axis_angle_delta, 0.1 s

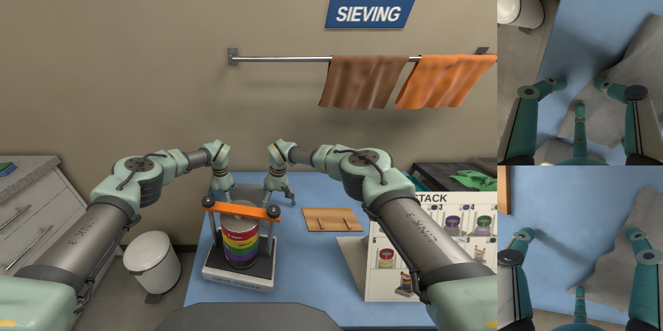R 635 -106 822, 0 0 -100, 15 99 0, 142, tips 0 -81 147, 70 40 147, -70 41 147. L 644 104 815, 0 -1 -100, 85 -53 0, 47, tips 0 32 146, 27 -15 147, -27 -16 147. Base. Head 0 36. Camera 114 0 1385, 81 0 -59, 0 -100 0

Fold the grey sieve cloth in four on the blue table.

right position: 0.0 -0.2 -0.4; rotation: 0.03 0.16 -0.99 0.5; thumb: 0.0 0.1 0.0; index: -0.1 0.0 0.0; middle: 0.0 0.0 0.0
left position: 0.0 0.1 -0.4; rotation: 0.77 -0.57 -0.29 0.3; gripper: 3.5; thumb: 0.0 -0.6 -0.1; index: -0.8 0.4 -0.3; middle: 0.8 0.5 -0.3
base: 0.0 0.0 0.0
head: 0.0 -0.1
